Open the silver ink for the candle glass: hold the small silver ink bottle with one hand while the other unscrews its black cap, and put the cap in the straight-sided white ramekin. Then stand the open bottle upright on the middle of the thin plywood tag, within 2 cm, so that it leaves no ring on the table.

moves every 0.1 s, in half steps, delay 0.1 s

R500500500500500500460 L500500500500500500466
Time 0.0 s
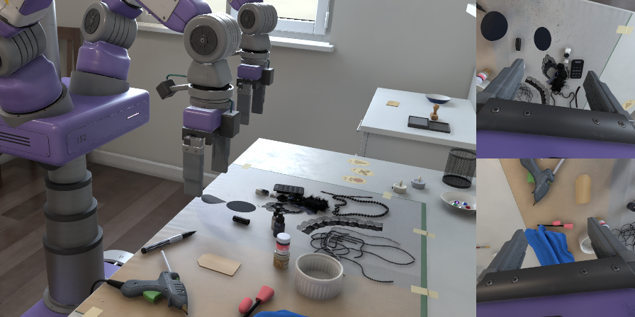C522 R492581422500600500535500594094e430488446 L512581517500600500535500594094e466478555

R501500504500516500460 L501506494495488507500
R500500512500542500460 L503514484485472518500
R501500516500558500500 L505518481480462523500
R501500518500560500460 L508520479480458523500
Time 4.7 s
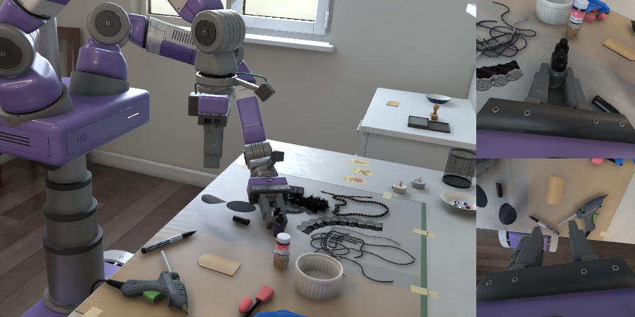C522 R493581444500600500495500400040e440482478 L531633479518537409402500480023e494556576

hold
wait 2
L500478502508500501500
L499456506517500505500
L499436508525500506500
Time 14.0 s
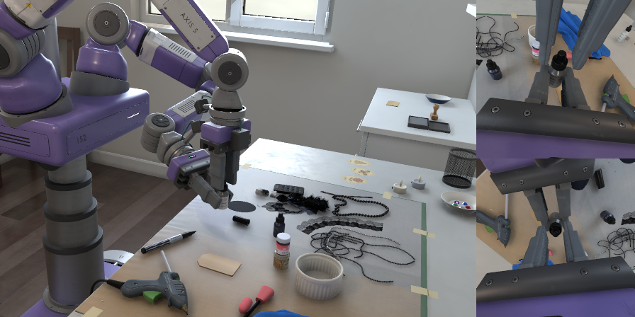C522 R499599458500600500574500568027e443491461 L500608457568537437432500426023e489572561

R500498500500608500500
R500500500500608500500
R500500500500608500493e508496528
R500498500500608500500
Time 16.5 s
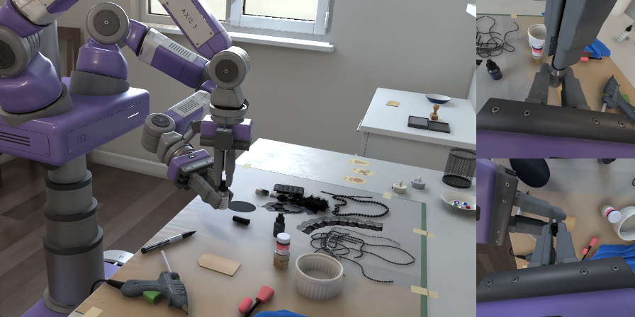C522 R499599458500600500600500509010e444489466 L500608457568538437432500426023e489571561

R500498500500392500500
R500498498500392500500
R500500500500392500500
R500500500500392500500
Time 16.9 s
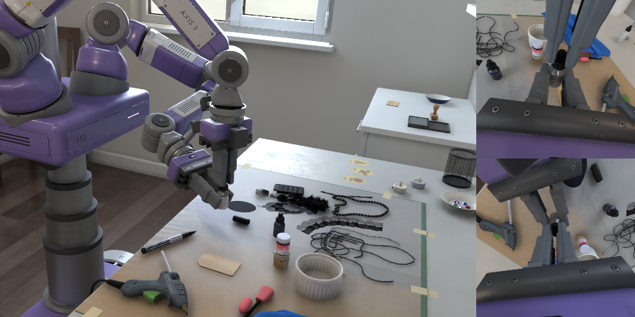C522 R499598458500600500560500580010e442491458 L500608457568538437432500426023e489571561

R500500500500392500500
R502500500500392500500
R502500500500392500500
R500500500500392500500
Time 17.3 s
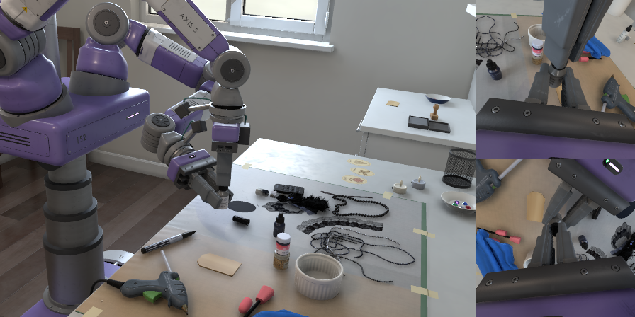C522 R499598458500600500492500600010e440493454 L500608457568537437432500426023e489571561

R500500500500392500500
R500500500500400500500
R500496500500438500500
R500494500
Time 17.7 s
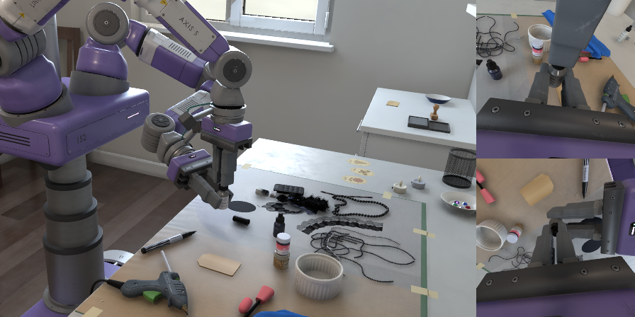C522 R499598458500600500419500558010e439496448 L500608457568538437432500426023e489571561

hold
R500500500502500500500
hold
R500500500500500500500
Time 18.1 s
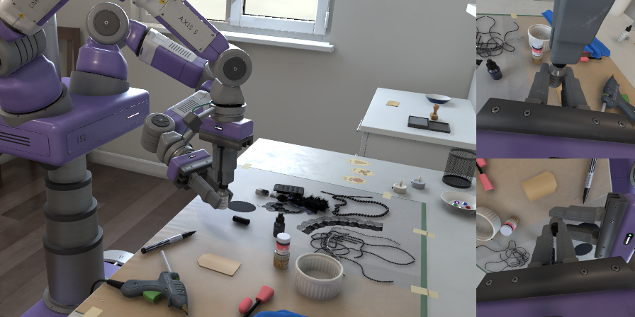C522 R499598458500600500417500555010e438496447 L500608457568537437432500426023e489571561

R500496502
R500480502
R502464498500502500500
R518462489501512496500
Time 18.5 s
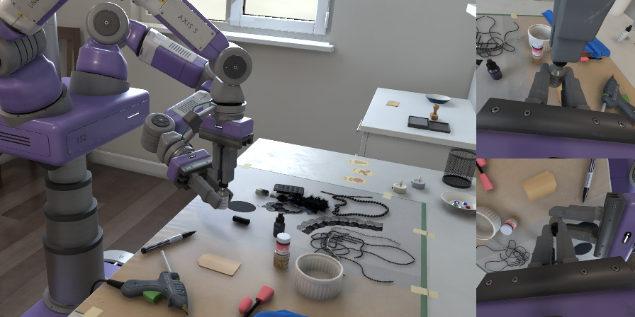C522 R499595458500600500417500555011e437494448 L500608457568537437432500426023e489571561

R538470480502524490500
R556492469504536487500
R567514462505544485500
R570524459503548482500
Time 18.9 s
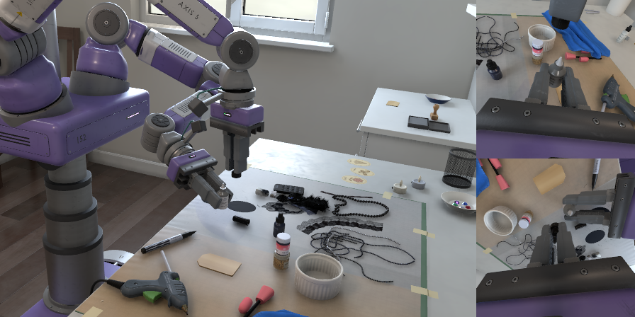C522 R506590454506600501428504569012e438494448 L500608457568537437432500426023e489571561

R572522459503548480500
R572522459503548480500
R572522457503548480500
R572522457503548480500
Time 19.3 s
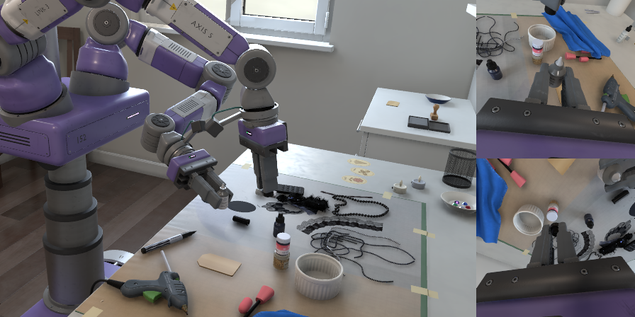C522 R522595445520598499458509590012e444503448 L500608457568537437432500426023e489571561

R572524459503548480500
R567528460505548481500
R563536462503548482500
R552550468503546482500
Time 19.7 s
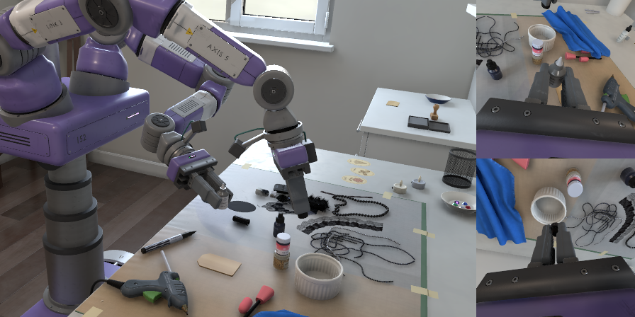C522 R539601434533594492500509600010e453518452 L500608457568537437432500426023e489571561

R538562478503542482500
R522560487502532486500
R509548495501522492500
R502526498
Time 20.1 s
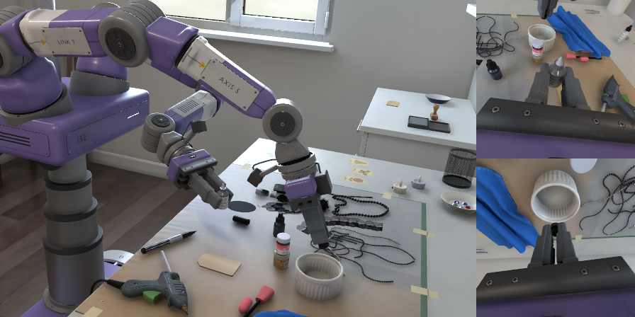C522 R546614430539591484529505596010e458529456 L500608457568537437432500426023e489571561

R500508500500502498500
R500500500
hold
R500502500
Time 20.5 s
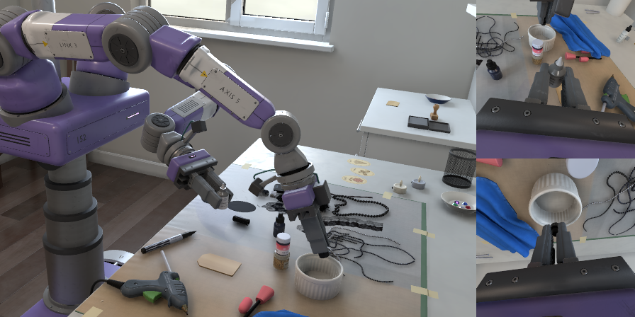C522 R546616430540590483531504595010e458530456 L500608457568537437432500426023e489571562

R502520500
R504536499
R507546497
R507546497
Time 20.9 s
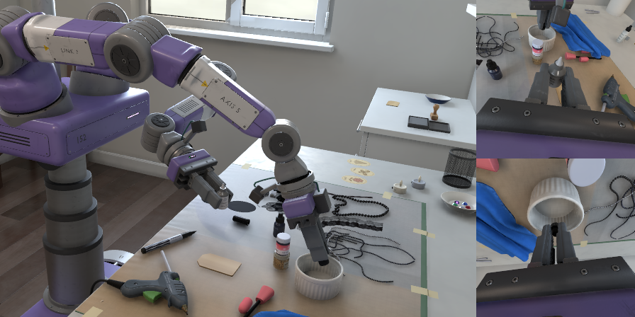C522 R547623430540590483531504595010e458537457 L500608457568537437432500426023e489571561

R506544499
R506536499
R502522498
hold
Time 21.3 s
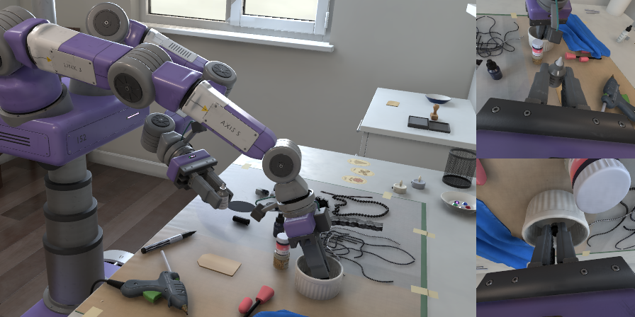C522 R548630429540590483531504595010e459546458 L500608457568537437432500426023e489571561

hold
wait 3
R500500500500502500510
R500500500500502500506
hold
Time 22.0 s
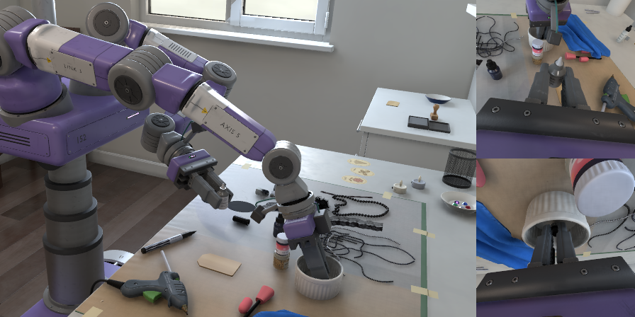C522 R548630429540590482532504595010e459547458 L500608457568537437432500426023e489571561

hold
hold
hold
R500488500
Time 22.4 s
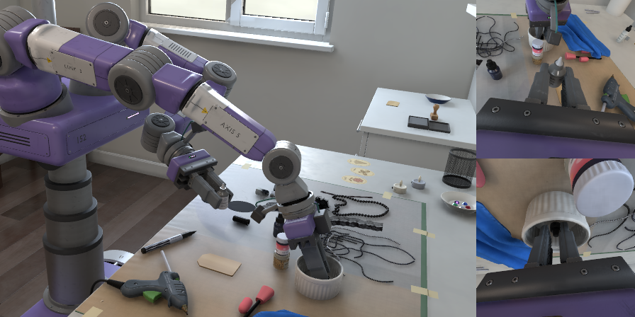C522 R548630429540590482532504595016e459547458 L500608457568537437432500426023e489571561

R498466502
R493444503
R489432504
R484424501e486414486
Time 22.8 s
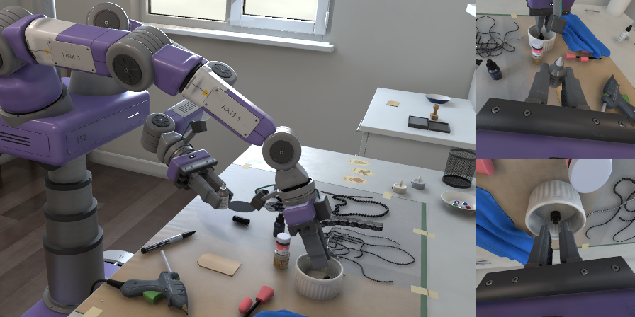C522 R547619430540590482532504595016e458533457 L500608457568537437432500426023e489571562

R477422494500500502500e479418480
R464430482501500504500
R449446465503500509500
R437460451504500511500
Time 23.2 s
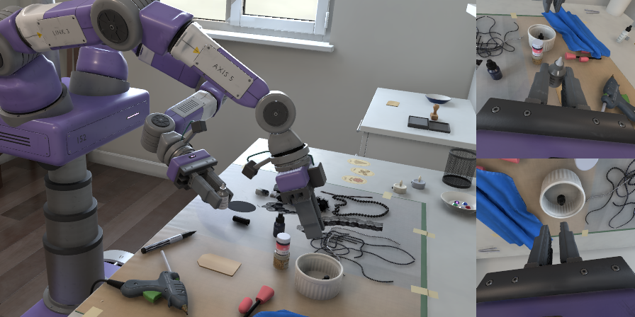C522 R539604426537591483532505595016e452516451 L500608457568537437432500426023e489571562

R432470444506500511500
R429478440506500511500
R427480439504500511500
R427478439504498511500
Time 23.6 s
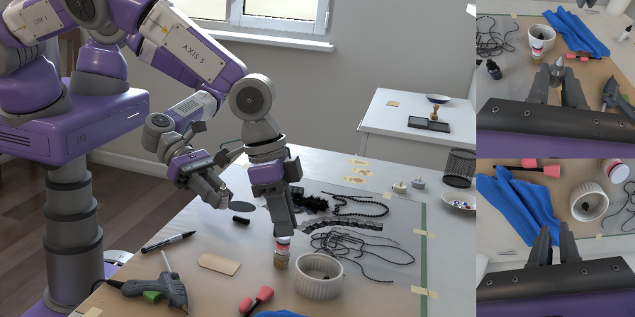C522 R523598413530594486532504595016e442508442 L500608457568537437432500426023e489571562

R427476439504500511500
R433478442505500509500
R439482449505500509500
R452486460505500507500
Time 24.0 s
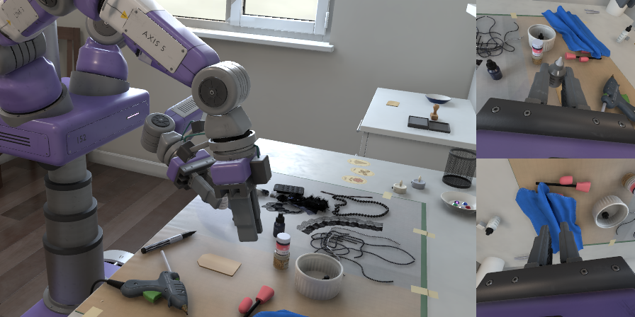C522 R508594400523597490531503595016e433504435 L500608457568537437432500426023e489571562

R468490472503500505500
R483494483
R493498493500500502500
hold
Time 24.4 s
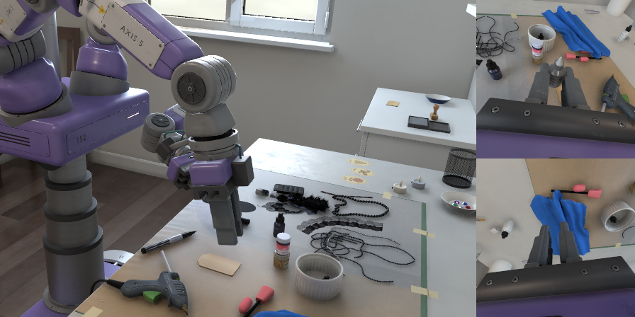C522 R503592396521597491531502595016e430504433 L500608457568537437432500426023e489571561

hold
L500500476500488500500e496492451
L502502450500474500500e488480399
L501508431502468500500e475470370
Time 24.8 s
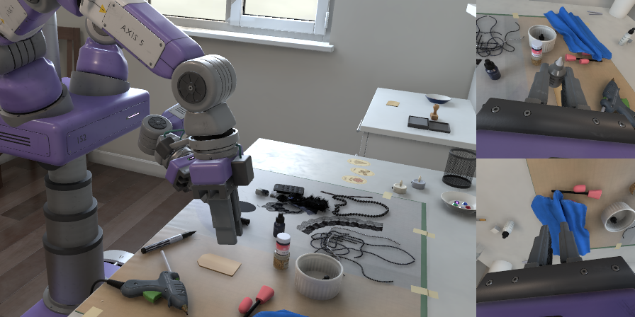C522 R503592396521597491531502595016e430504433 L500609452574537444440499420023e488569551

L499518431502468500500e459468366
L496552453500476500500e455480391
L497584479500488500500e461494429
L501590494500496500500e469502454
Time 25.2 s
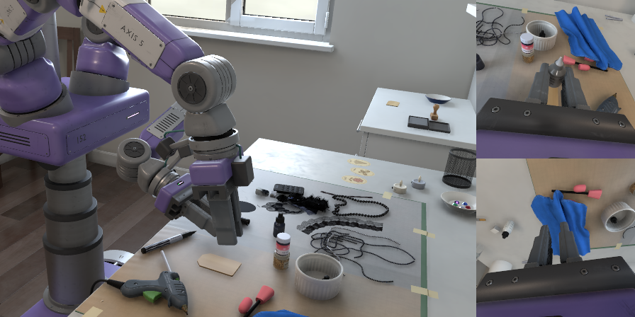C522 R503592396521597491531502595016e431504433 L500617441582537458454500411023e481565531

R502500502 L500576500e473504465
L498552500e481504479
R500500500 L500530500e488502486
L500514502
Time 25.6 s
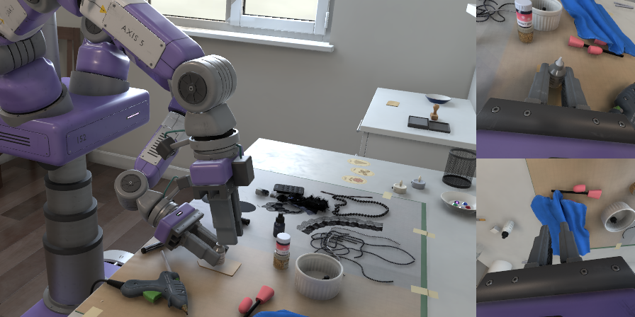C522 R503592396521597491531502595016e431504433 L500632441583537458455500411023e475566522

hold
hold
hold
L500500500500500500519
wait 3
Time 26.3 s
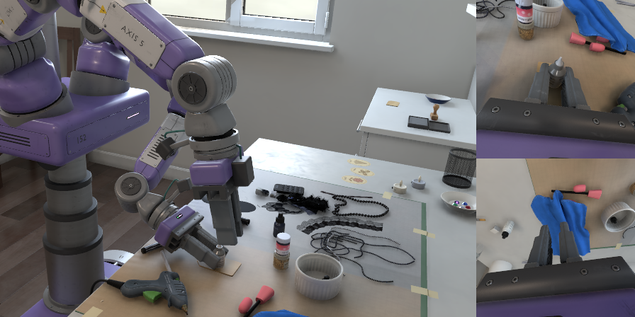C522 R503592396521597491531502595016e431504433 L500632441583538458455500411023e474566522

hold
hold
L500490500
L498470500
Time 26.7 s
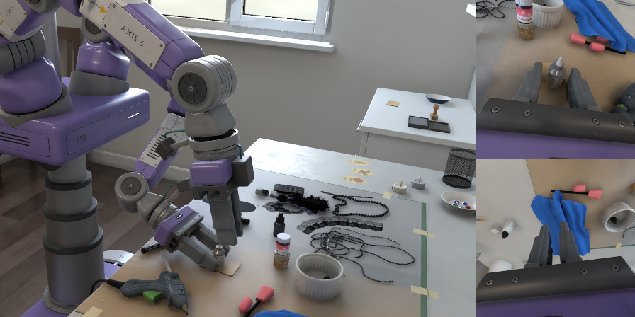C522 R503592396521597491531502595016e431504433 L500632441583538458455500411042e474566522

L496450501
L495432503
L493420505
L487418506
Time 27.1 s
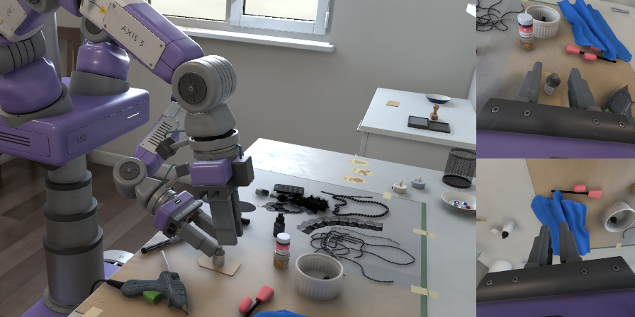C522 R503592396521597491531502595016e430504433 L499620442583538458455500411042e479557524

L480420509
L476426512
L478438513
L482454509
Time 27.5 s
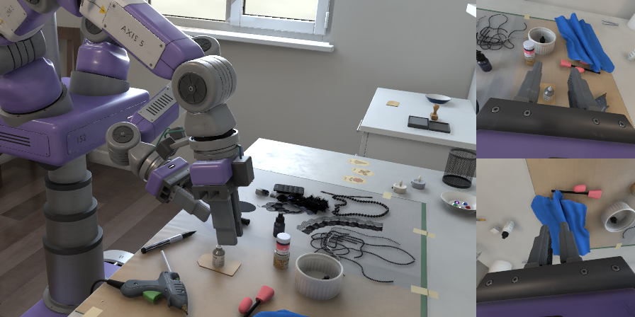C522 R503592396521597491531502595016e430504433 L495604444583538458455500411042e482549525

L489472504
L496490501
hold
hold
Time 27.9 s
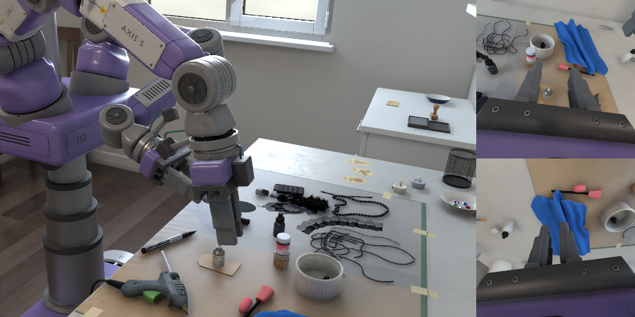C522 R503592396521597491531502595016e431504433 L492598445583538458455500411042e483545526

hold
hold
hold
hold
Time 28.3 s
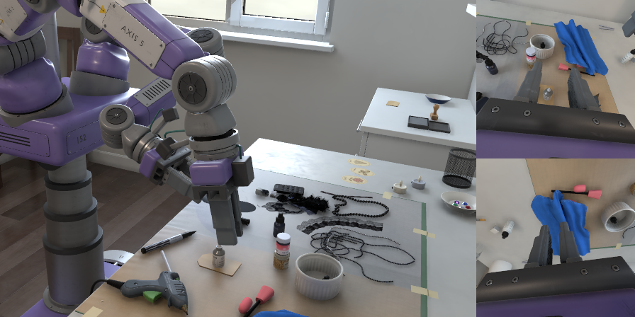C522 R503592396521597491531502595016e431504433 L492598445583538458455500411042e483545526

hold
hold
hold
hold
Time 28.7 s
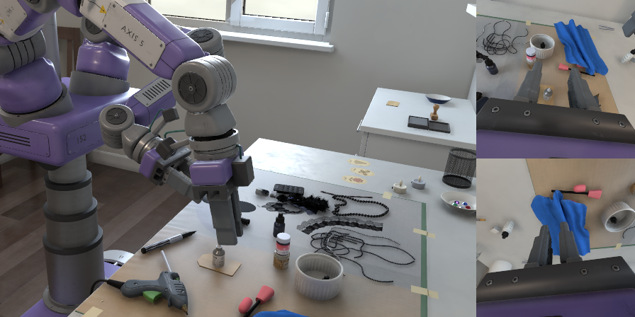C522 R503592396521597491531502595016e431504433 L492598445583538458455500411042e483545526

done
